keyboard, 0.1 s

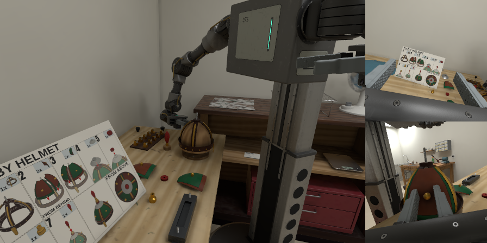R 28 388 1083, 55 -9 -83, -84 -11 -54, 29. L 226 28 394, -96 14 25, 26 1 97, 110. Base. Camera 524, 0 33 94, 100 -1 0

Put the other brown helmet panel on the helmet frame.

R> a3 w6
